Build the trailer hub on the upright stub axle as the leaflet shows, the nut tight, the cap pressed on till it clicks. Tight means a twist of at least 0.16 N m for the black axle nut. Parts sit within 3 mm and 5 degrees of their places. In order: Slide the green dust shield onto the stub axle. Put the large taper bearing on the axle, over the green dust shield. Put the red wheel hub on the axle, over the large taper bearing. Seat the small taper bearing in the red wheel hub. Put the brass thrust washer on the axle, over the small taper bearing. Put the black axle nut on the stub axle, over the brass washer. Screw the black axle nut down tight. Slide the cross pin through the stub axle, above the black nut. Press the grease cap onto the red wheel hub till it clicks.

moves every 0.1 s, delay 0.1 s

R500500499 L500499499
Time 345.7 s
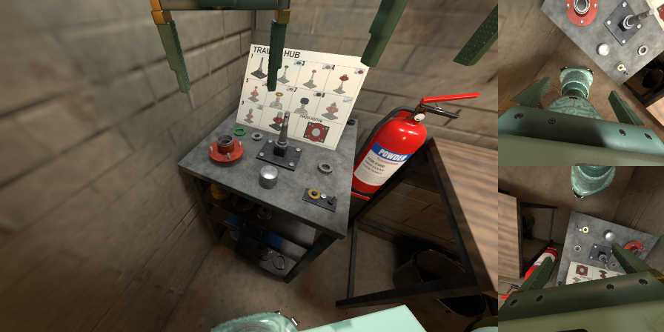C547 R549517310499600500400499496110e605492276 L489526311500600499600501504110e429487275

B500496506
B500487520
L501500500 B501476537
B501467551
B501462560
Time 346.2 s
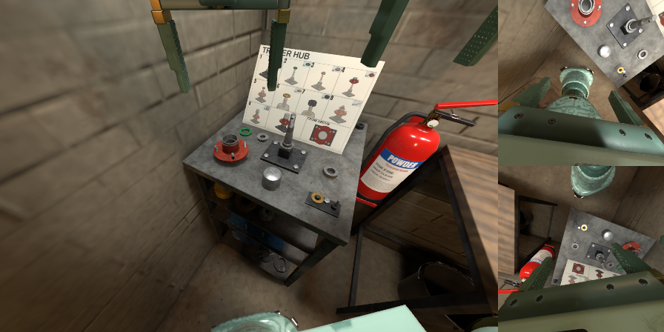C547 R549518310499600500400499496110e605492276 L489526311500600499600500504110e429487275

B502461561
B502465555
B501472544
R499499500 B500483527
hold
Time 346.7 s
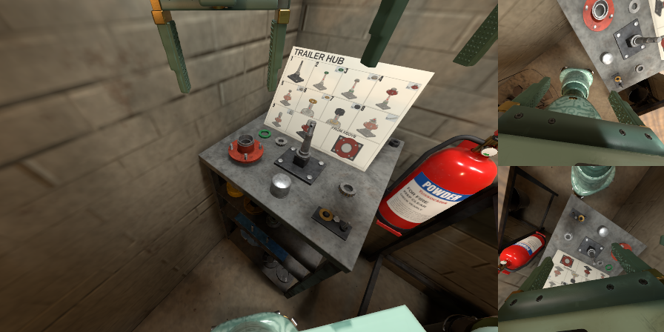C547 R548518310499600500400499496110e605492276 L489526311499600499600501504110e428487275

hold
hold
hold
hold
hold
